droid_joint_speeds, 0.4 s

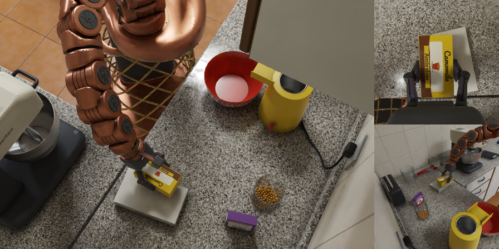R joints -9 9 29 19 -24 17 -62, 648 -84 83, 36 36 -86, 70 -71 -1, 64. Torso joints 574. Camera 1036 -93 1250, -41 10 -91, 26 97 -1

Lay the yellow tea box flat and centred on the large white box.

[-0.07, 0.18, -0.08, -0.24, 0.69, 0.23, -0.86, 0.36, -0.001]
